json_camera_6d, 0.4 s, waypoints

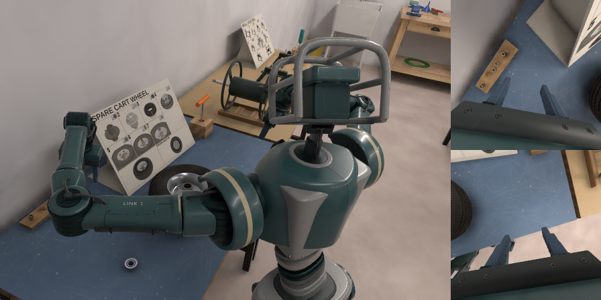R 147 -70 1263, -28 63 72, 46 -57 68, 64. L -437 82 1078, -20 74 64, 98 13 15, 62. Base. Camera 844, 10 -82 -56
{"right": {"position": [0.147, -0.070, 1.263], "rotation": [-0.842, -0.525, 0.126, 0.460, -0.574, 0.678], "gripper": 0.064}, "left": {"position": [-0.437, 0.082, 1.078], "rotation": [-0.026, -0.658, 0.752, 0.980, 0.130, 0.148], "gripper": 0.062}, "base": [0.000, 0.000, 0.000]}

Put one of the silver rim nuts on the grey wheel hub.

{"right": {"position": [0.147, -0.070, 1.263], "rotation": [-0.842, -0.525, 0.127, 0.460, -0.574, 0.678], "gripper": 0.064}, "left": {"position": [-0.521, 0.117, 1.084], "rotation": [0.140, -0.566, 0.812, 0.983, 0.179, -0.045], "gripper": 0.049}, "base": [0.000, 0.000, 0.000]}
